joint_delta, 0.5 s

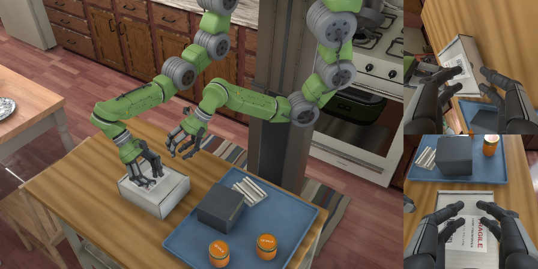R joints 9 12 50 33 83 -128 39, 573 -120 112, -5 61 -79, 100 8 0, 21, tips 19 -19 147, 18 18 146, -18 26 148, -18 -20 147. L joints -47 -16 35 97 18 -95 48, 444 -123 125, 54 -30 -79, -71 35 -61, 32, tips 19 24 147, 18 -24 147, -18 -24 147, -18 24 147. Torso joints 825. Base. Camera 1089 517 1004, -58 -47 -67, -60 80 -4

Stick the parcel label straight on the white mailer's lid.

R513373551588526463522501t500501499i500500500m500492499r500500500 L621392515658607429417499t500500500i500500500m500500500r500500500 B500500500
